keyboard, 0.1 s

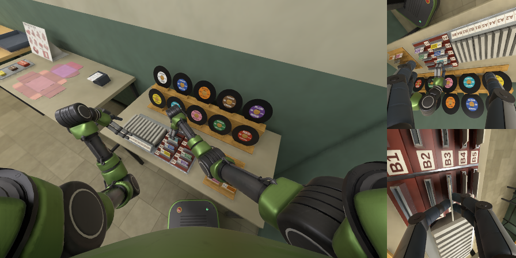R -139 778 454, -28 90 -34, -42 -43 -80, 0, tips 0 -9 145, 12 7 147, -12 7 147. L -369 563 390, 42 89 17, -58 12 81, 126, tips 0 75 145, 12 -74 147, -12 -74 147. Base. Camera 878, 0 83 56, 100 0 0

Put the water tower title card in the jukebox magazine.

R> a1 f2 s1
